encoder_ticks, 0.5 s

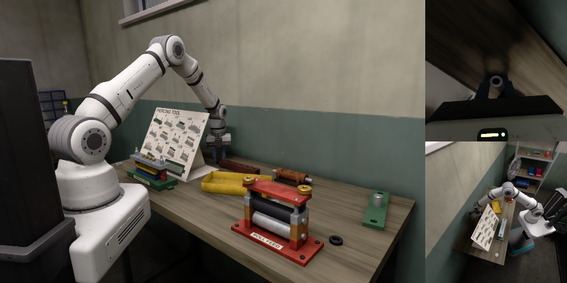R joints 22 52 85 0 44 -33, 634 -236 13, 0 0 -100, 18 -98 0, 28. Torso joints 540. Base. Camera -494 -453 402, 95 20 -25, 20 -98 -5
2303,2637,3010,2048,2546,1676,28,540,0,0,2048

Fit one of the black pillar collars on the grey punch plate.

2293,2592,2983,2048,2617,1686,0,540,0,0,2048
